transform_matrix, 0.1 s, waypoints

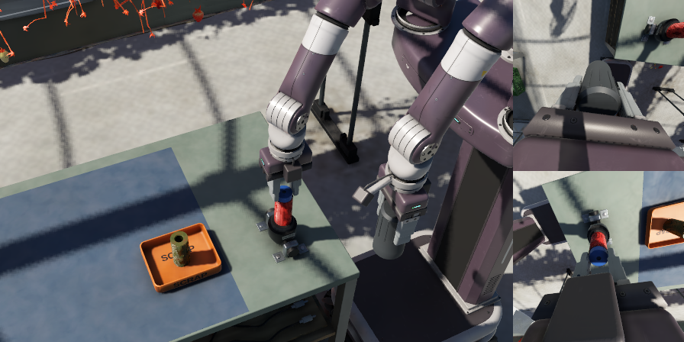R 491 6 168, 0 0 -100, 100 -6 0, 34. L 384 230 265, 0 0 -100, -11 -99 0, 59. Base. Camera 935 814 1278, -28 -60 -75, -91 42 0
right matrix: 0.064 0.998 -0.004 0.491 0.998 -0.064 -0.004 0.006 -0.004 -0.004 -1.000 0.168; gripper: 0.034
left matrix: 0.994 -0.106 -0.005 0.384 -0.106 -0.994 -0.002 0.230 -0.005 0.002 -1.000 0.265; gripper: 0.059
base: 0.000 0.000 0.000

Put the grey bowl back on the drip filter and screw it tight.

right matrix: 0.666 0.746 0.000 0.492 0.746 -0.666 -0.008 0.006 -0.006 0.005 -1.000 0.168; gripper: 0.021
left matrix: 0.994 -0.112 -0.006 0.384 -0.112 -0.994 -0.001 0.229 -0.006 0.001 -1.000 0.265; gripper: 0.045
